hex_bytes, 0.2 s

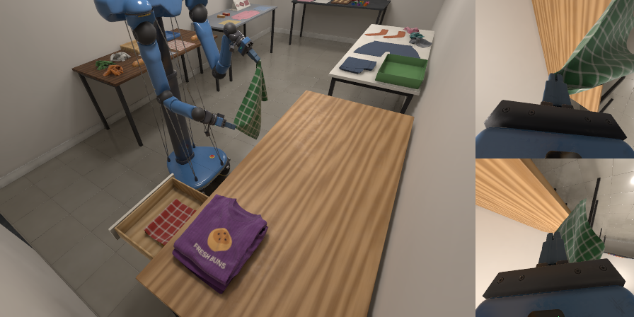R -59 841 1169, 81 54 20, -46 39 80, 2. L 91 539 1395, 67 60 -44, -29 75 59, 2. Base. Camera 1798, -3 68 73, 100 4 0

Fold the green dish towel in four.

7EE74E7228328DB74FFF27C386283C7D481A948FFF800800800
